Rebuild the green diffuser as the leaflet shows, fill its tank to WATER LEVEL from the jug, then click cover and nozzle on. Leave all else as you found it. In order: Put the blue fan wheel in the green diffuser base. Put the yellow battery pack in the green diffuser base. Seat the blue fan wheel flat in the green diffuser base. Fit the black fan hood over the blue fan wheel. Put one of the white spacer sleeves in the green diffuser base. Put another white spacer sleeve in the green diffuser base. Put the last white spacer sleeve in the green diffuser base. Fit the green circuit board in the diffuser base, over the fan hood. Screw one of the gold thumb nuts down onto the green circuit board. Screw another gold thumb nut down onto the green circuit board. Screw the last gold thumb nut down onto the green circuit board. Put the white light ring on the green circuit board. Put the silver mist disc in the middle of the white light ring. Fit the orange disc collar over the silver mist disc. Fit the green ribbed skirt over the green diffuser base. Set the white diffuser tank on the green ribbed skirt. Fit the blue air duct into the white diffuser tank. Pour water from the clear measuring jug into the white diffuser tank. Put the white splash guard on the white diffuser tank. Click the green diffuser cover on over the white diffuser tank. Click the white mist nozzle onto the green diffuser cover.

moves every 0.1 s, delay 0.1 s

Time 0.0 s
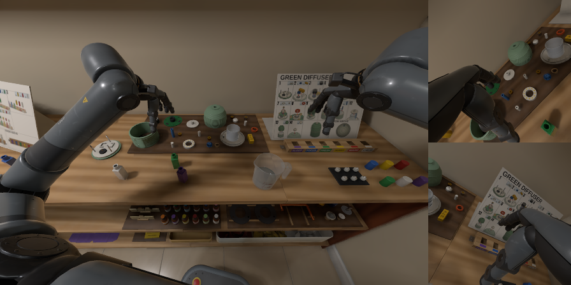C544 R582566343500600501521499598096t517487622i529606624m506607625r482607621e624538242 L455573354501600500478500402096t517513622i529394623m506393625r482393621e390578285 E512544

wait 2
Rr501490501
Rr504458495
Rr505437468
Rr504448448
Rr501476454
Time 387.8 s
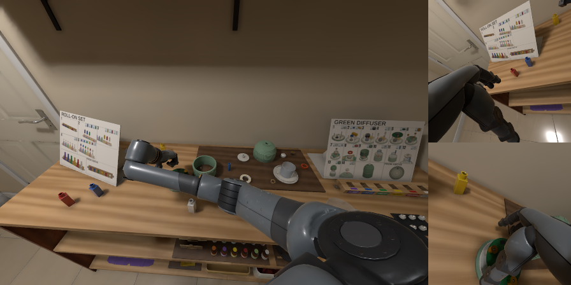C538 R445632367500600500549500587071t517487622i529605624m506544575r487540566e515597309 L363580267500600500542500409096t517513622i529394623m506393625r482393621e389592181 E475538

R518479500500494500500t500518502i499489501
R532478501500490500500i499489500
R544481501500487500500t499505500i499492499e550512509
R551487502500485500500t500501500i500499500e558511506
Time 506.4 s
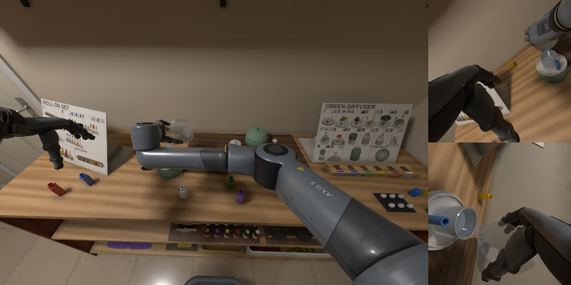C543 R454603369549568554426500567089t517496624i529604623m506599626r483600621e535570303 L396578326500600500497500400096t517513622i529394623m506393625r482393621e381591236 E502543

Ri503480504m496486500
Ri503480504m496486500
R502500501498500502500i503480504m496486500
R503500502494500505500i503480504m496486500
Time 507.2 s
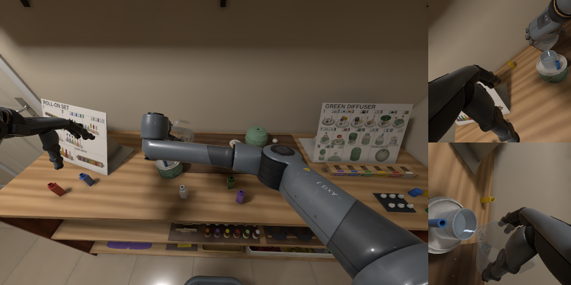C543 R455605370537584541426500567088t517496624i529603623m506598626r483600621e540573304 L396578326500600500497500400096t517513622i529394623m506393625r482393621e381591236 E502543

R507500507484501514500i503480503m496486499
R508499508485500515500i503482503m496486500
R509498509485500515500t501527502i503483503m496486500
R509499509484500515500i503483503m496486500
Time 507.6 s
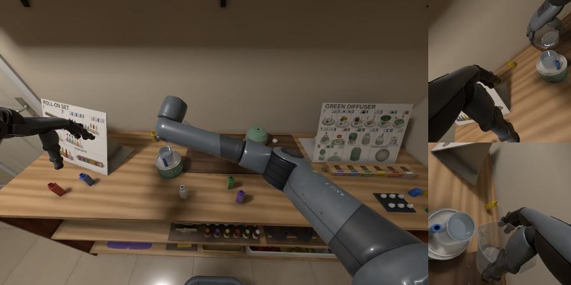C543 R458605373517597518426500568088t517496624i529602623m506599626r483600621e545575304 L396578326500600500497500400096t517513622i529394623m506393625r482393621e381591236 E502543

R509499509484500515500i503483503m496486500
R510499510485501514500i503482504m496486500
R511499511485501514500i503482504m496486500
R511500511485500515500i503482504m496486500
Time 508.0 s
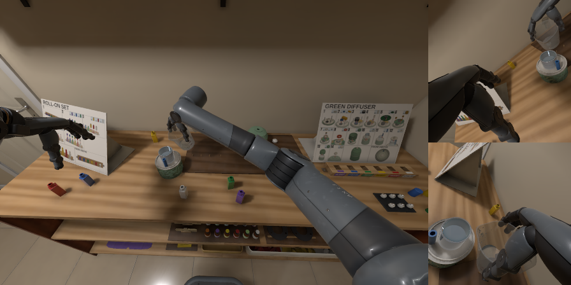C543 R461605377495600494426500568088t517497624i529603623m506599626r483600621e547575304 L396578326500600500497500400096t517513622i529394623m506393625r482393621e381591236 E502543

R511500512485500515500i503480503m496486500
R513500511485501514500i503480503m496486500
R524500504490504509500i503480503m496486500
R540500495496507503500i504482504m496486500e541520495
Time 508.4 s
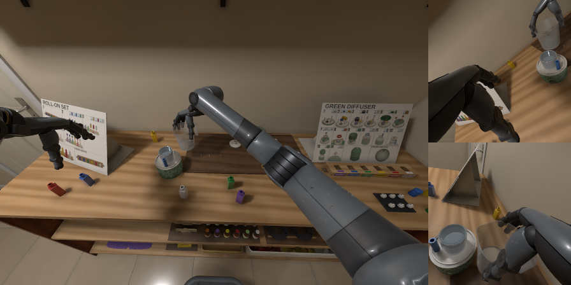C543 R468606380475593474428500569087t517497624i529602623m506599626r483600621e549576304 L396578326500600500497500400096t517513622i529394623m506393625r482393621e381591236 E502543

R549499491500509500500i504483504m496486500e551524490
R551499489500509500500i504482504m496486500e548522486
R550499489500509500500i503480503m496486500
R548500489500508500500i503480503m496486500
